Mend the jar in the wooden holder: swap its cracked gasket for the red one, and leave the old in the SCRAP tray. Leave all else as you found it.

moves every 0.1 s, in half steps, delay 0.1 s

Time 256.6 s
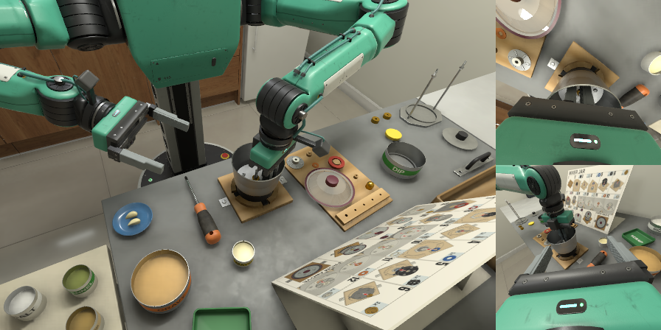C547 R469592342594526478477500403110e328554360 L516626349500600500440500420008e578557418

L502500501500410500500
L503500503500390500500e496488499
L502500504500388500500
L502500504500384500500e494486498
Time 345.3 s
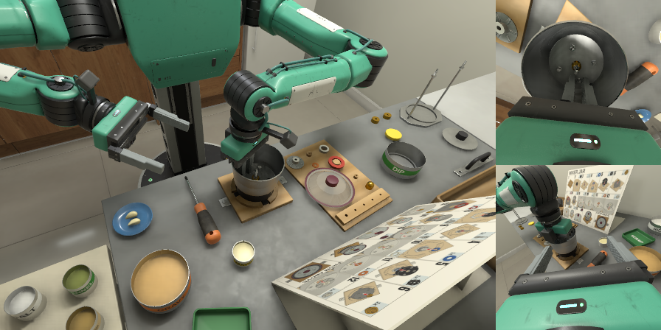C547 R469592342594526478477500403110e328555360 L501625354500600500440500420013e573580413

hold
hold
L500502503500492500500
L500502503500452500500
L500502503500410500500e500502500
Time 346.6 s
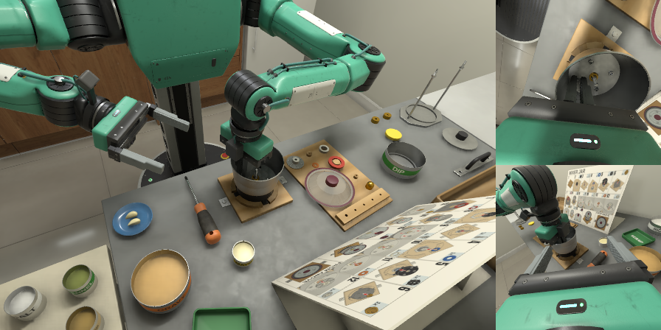C547 R469592342594526478477500403110e328554360 L501625353499600499580500440007e573583413

L500504506503382500500e497510497
L500504506503384500500
L502504504501384498500
L502504504501384498500
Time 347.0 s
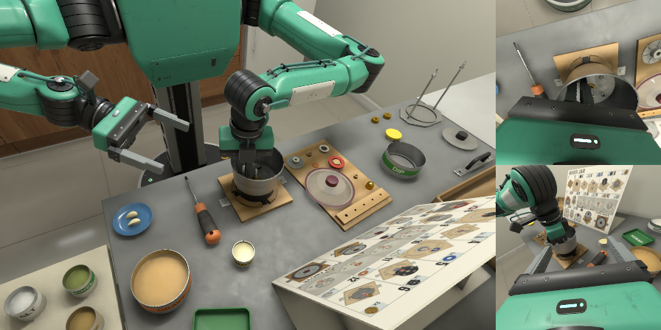C547 R469592342594526478477500403110e328555360 L501625354499600500598501520007e572585413

L502504504500382500500
L500504506500384500500e500494500
L500504506500384500500e503478500
L500504506500390500510
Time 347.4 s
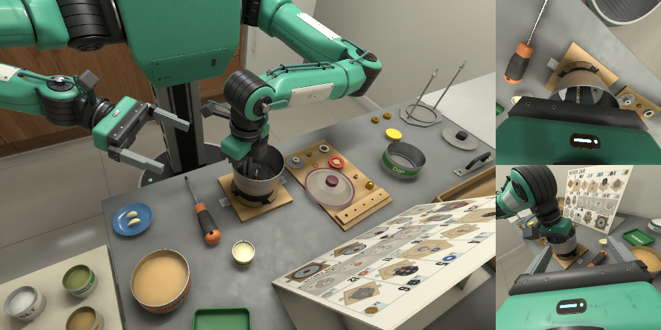C547 R469592342594526478477500403110e328554360 L501625354500600499551501586007e572586413

L502504504500430500507
L502504504502472501500
L500502503
L500500503
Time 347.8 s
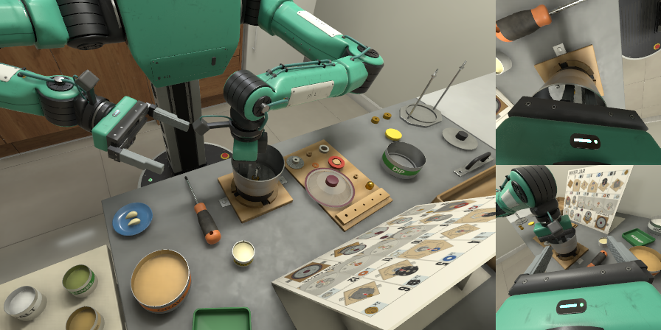C547 R469592342594526478477500403110e328554360 L501625354500600500502500600014e572585413

L503490503e500488497
L504478501500508500500
L504478501498546499500
L502490501500588500500
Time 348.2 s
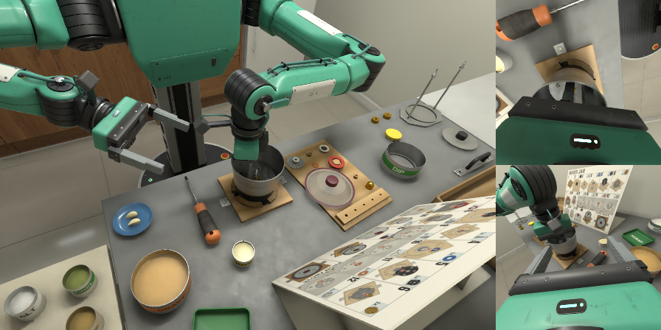C547 R469592342594526478477500403110e328555360 L502624354500600500504500600014e573583413

L500498503500610500500
L500498503500614500500e500492500
L502498504500614500500
L500498503500614500500
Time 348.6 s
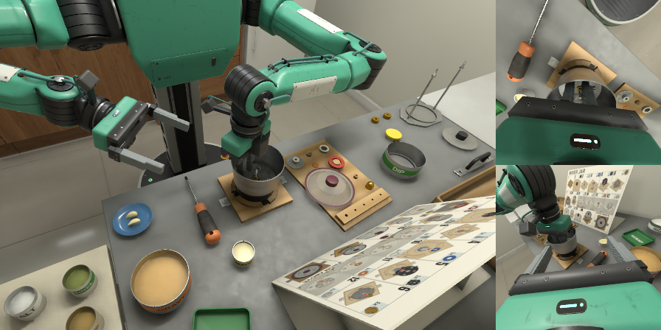C547 R469592342594526478477500403110e328554360 L502623354500600500569500573014e573581413

L500500503500616500500
L502498501500614500500e501488498
L500498503500614500500
L500498503500614500500
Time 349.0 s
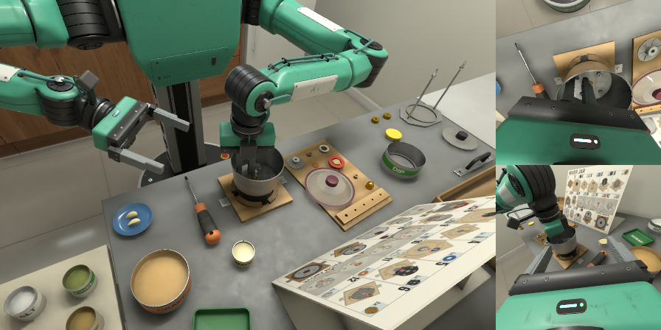C547 R469592342594526478477500403110e328555360 L502623354500600500600500497014e573580413

L500496503500616500500
L500498503500616500500
L500498503500614500500e498494499
L500498503500614500500
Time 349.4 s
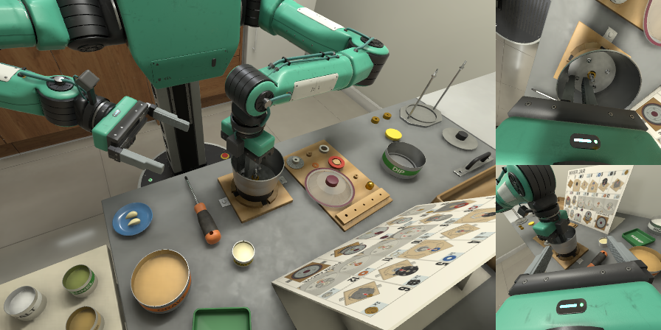C547 R469592342594526478477500403110e328555360 L502623354500600500565500424014e573579413

L500498503500616500500
L500500503500614500500
L502498501500614500500e498496499
L500500503500606500500
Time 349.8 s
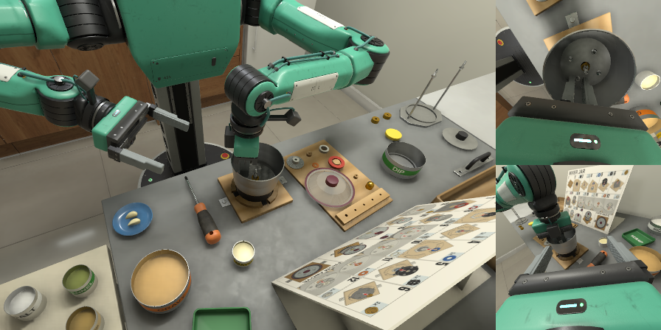C547 R469592342594526478477500403110e328555360 L502623354500600500487500401014e573578413

L499510504500568500500
L496522505500526500500
L497518503
hold
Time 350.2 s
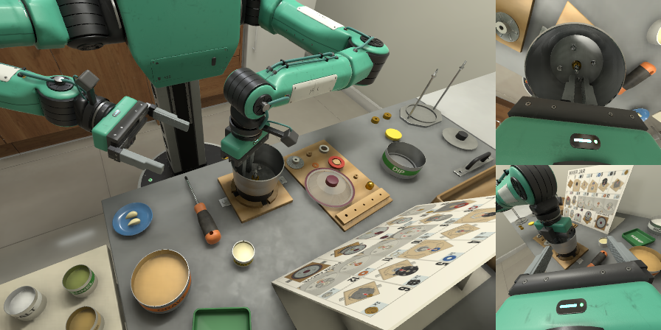C547 R469592342594526478477500403110e328555360 L501624354500600500440501420014e573579413

hold
L500502503500500500486
hold
hold
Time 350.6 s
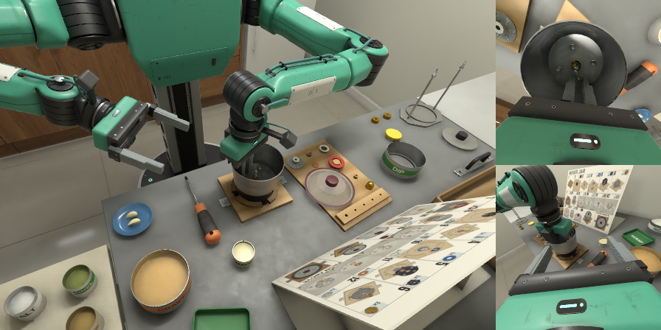C547 R469592342594526478477500403110e328555360 L501625354500600500440500420013e573579413

hold
L502502504500474500500
L502502504500430500500e500502500
L500502503500396500500
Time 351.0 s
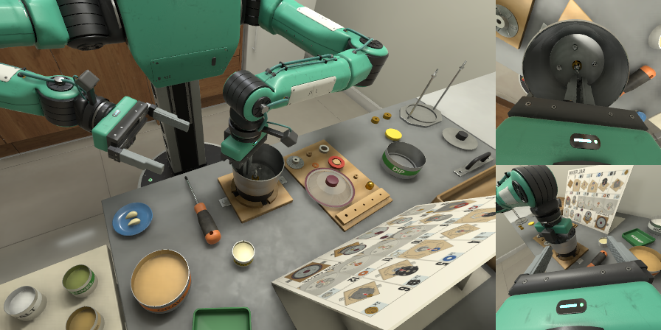C547 R469592342594526478477500403110e328555360 L501625354500600500450500413008e573580413

L500502503500384500500
L500502503500384500500e498504499
L502502504500384500500
L502502504500384500500
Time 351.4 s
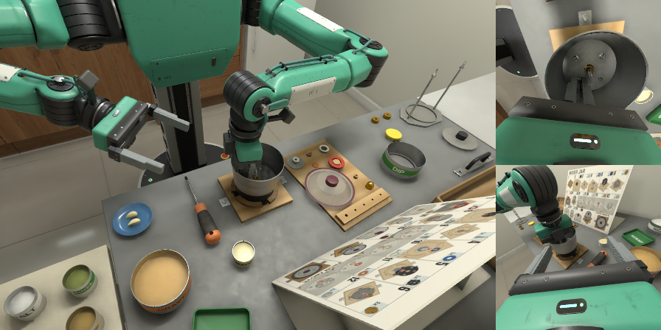C547 R469592342594526478477500403110e328555360 L501625354500600500529500404008e573580413

L502502504500382500500
L502502504501382498500
L502502504501382498500e497504497
L502502504501382498500
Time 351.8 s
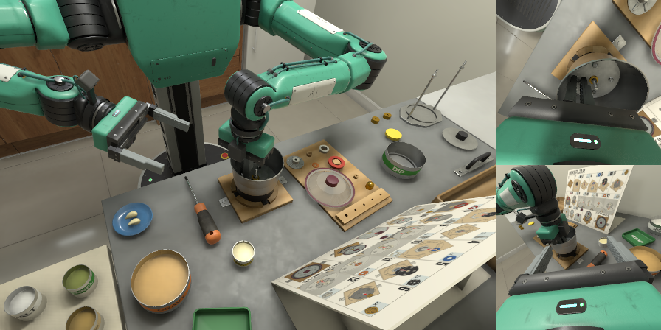C547 R469592342594526478477500403110e328555360 L501625354499600499590500457008e573582413

L502502504501382498500
L502502504501382498500
L502504504501382498500
L502504504501384498500e496510499
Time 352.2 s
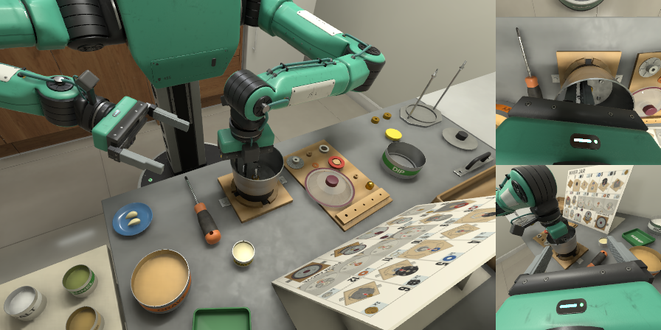C547 R469592342594526478477500403110e328555360 L501625354500600499596501529008e573583413

L502504504501382498500
L502502504501382498500
L502502504500384500500e498510499
L502502504500410500510
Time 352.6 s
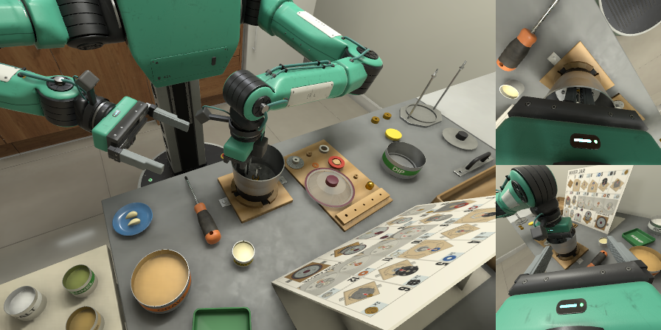C547 R469592342594526478477500403110e328554360 L501625354501600500532500595008e572585413

L502504504500454500507
L500502503
hold
L500496503
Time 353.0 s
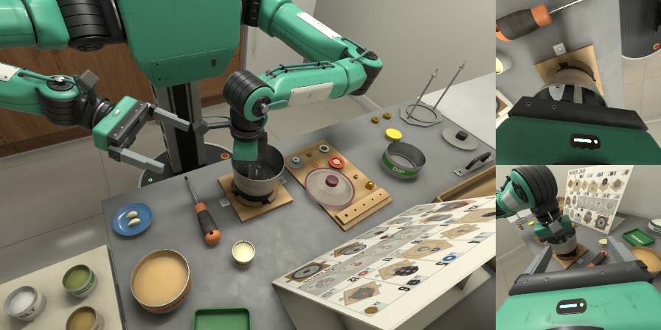C547 R469592342594526478477500403110e328555360 L501625354501600500502500600015e572586413

L503482503
L504478501500524500500
L503484503500568500500
L500494503500602500500
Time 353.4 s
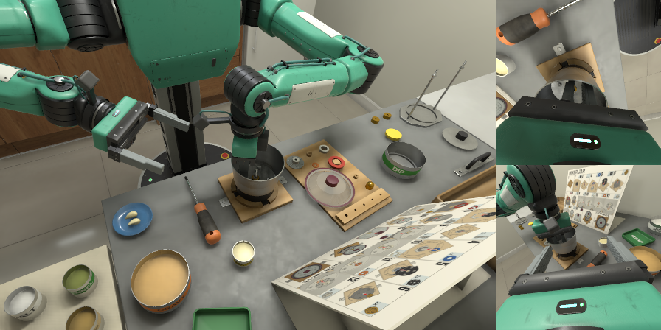C547 R469592342594526478477500403110e328555360 L501623354501600500508500600015e572585412

L502498501502612501500e502492501
L502500501502614501500
L500498503499614502500
L500500503499614502500e503490500
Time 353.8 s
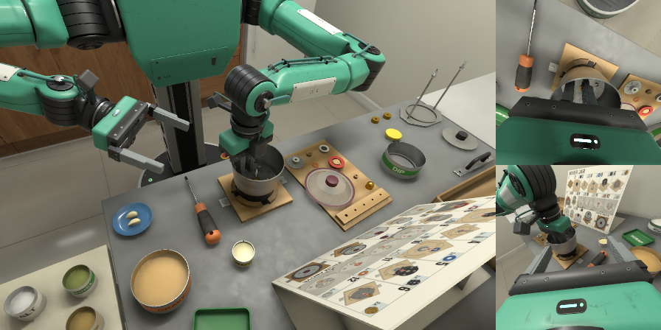C547 R469592342594526478477500403110e328554360 L502622354500600500576500565015e572583413

L500498503500614500500
L499498504500614500500
L500496503500614500500
L499498504500616500500
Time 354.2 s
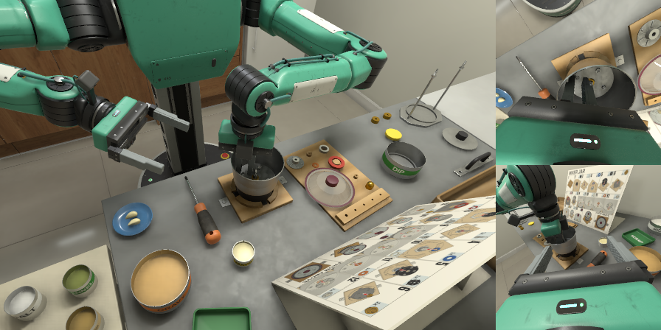C547 R469592342594526478477500403110e328555360 L502623354500600500597500477015e573581413

L500498503500616500500e498492499
L500498503500614500500
L500498503500614500500
L499500504500614500500
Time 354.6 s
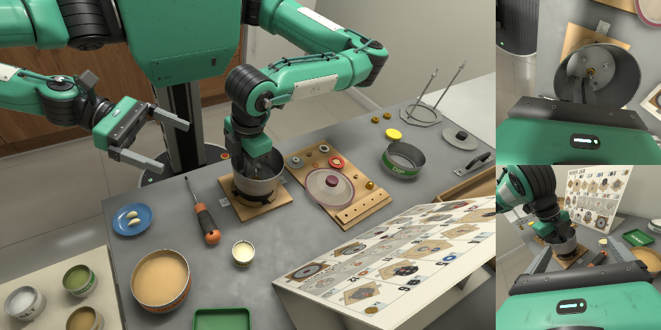C547 R469592342594526478477500403110e328554360 L502622354500600500557500418015e573580413

L500498503500614500500e498494499
L500498503500616500500
L500498503500616500500
L500506503500590500500
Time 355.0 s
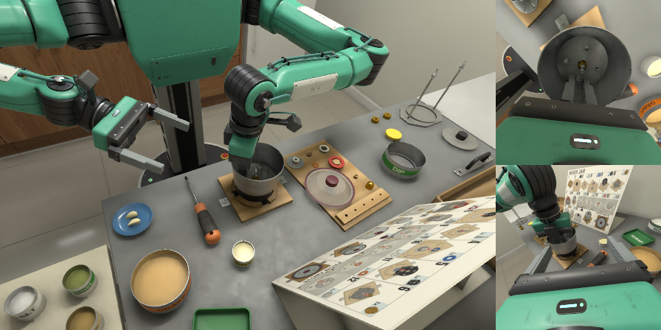C547 R469592342594526478477500403110e328554360 L501623354500600500467501406015e573579413

L499518504499544502500
L499520504499512502500
L499510504
Le497496497
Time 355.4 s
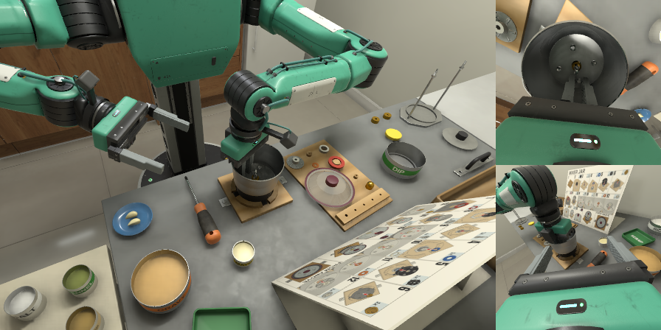C547 R469592342594526478477500403110e328554360 L501625354500600500440500420015e573581413

hold
hold
L499500502500498500485
hold
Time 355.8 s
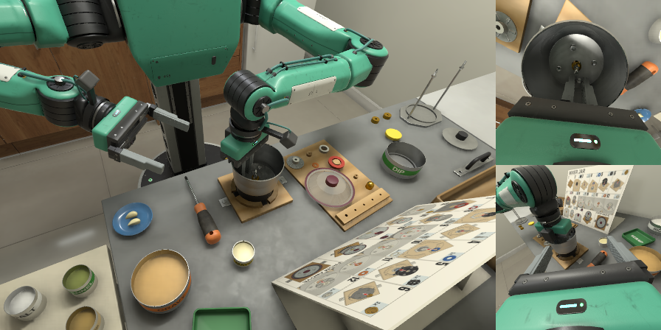C547 R469592342594526478477500403110e328554360 L501625354500600500440500420015e573580413

hold
hold
L500500503500476500500
L500500503500430500500
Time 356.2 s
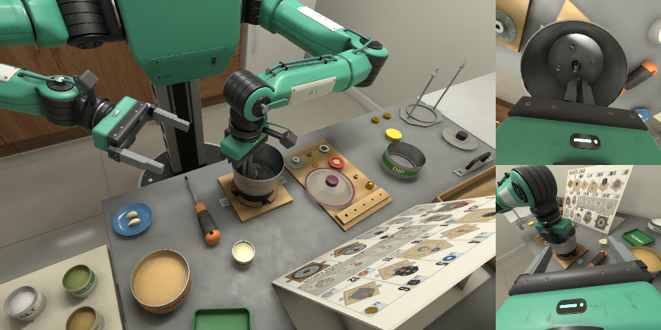C547 R469592342594526478477500403110e328554360 L501625354500600500441500419008e573580413

L500500503500398500500
L500502503500386500500
L500502503500384500500e498506499
L502502504500384500500
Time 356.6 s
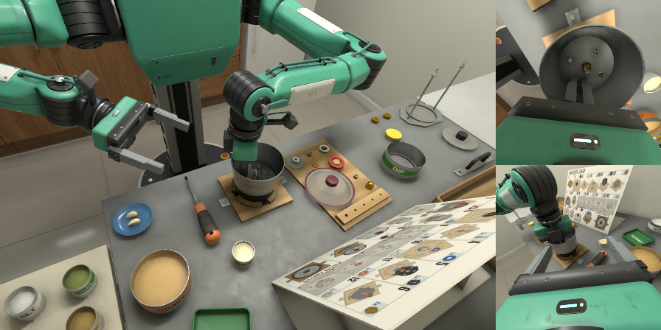C547 R469592342594526478477500403110e328554360 L501625354500600500509500400008e573582413

L502502504500384500500
L500502506501382498500
L500502506503382500500
L500502506503382500500
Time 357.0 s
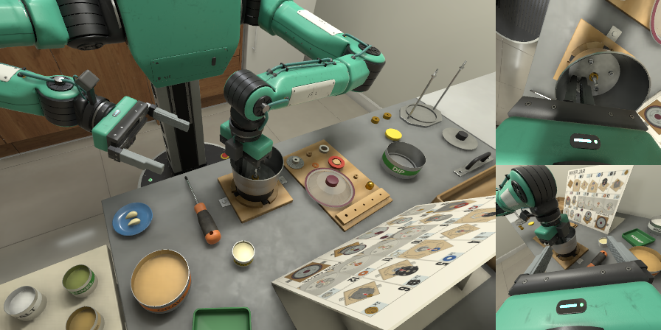C547 R469592342594526478477500403110e328554360 L501625354500600499580500439008e573583413

L500502506503382500500e494508498
L500502506501382498500
L502502504501382498500
L502502504501384498500e496512499
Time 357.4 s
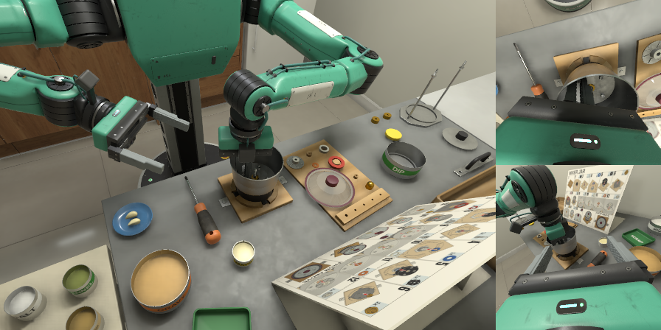C547 R469592342594526478477500403110e328554360 L501625354500600499600501509008e572585413

L502502504500384500500e501486498
L502502504500384500500e504478498
L499502504500384500500
L499502504500384500500
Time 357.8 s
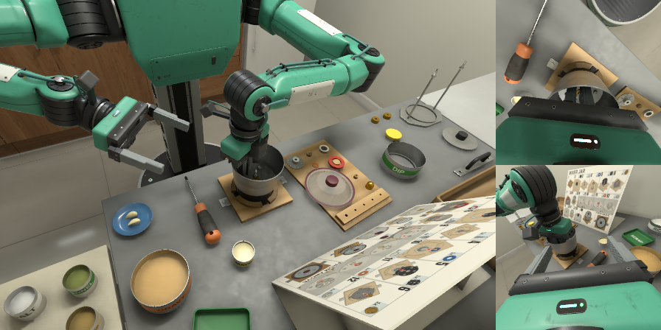C547 R469592342594526478477500403110e328554360 L501625354500600499560501580008e572584413

L499502504500408500510
L499502504502454501507
L500502503502486501500
hold
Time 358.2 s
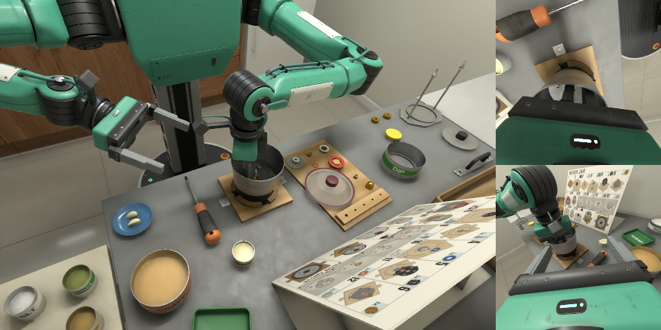C547 R469592342594526478477500403110e328554360 L501625354500600500502500600015e572586413

L502494501
L504482501
L504478501500526500500
L503486503500570500500e503480500
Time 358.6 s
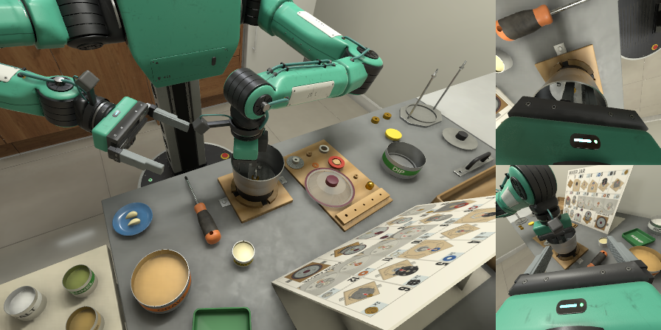C547 R469592341594526478477500403110e328555360 L501623354500600500503500600015e572585413

L502494504499602502500
L502496501499612502500
L500500503500614500500
L500498503500614500500
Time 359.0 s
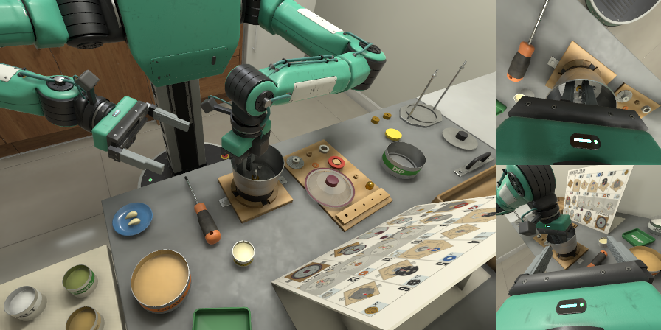C547 R469592342594526478477500403110e328554360 L502623354500600500569500573015e573582413

L500498503500614500500e501486498
L500498503500614500500
L499498504500616500500
L500498503500614500500
